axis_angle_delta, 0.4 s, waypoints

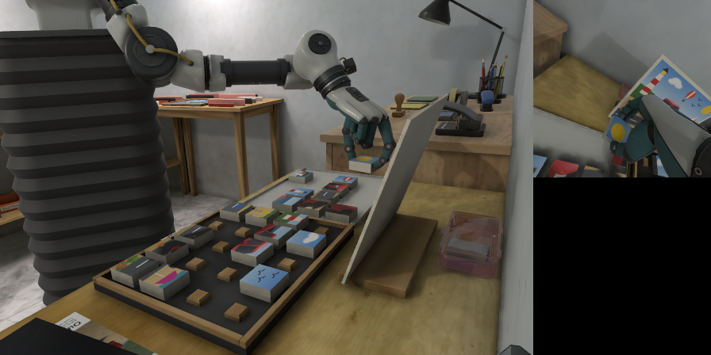R 504 -456 109, 0 0 -100, 50 -86 0, 40, tips 15 19 124, 24 74 125, 7 74 125, -10 43 56, -22 42 51. Base. Camera 120 -1061 292, 28 91 -29, 95 -30 -5

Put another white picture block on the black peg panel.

position: -10.7 -7.8 -1.0; rotation: 0.01 0.00 -1.00 27.1; gripper: 2.5; thumb: 0.3 3.0 -0.9; index: -0.2 -1.6 -0.4; middle: 0.0 -1.6 -0.5; ring: 0.0 0.0 0.0; little: 0.0 0.0 0.0
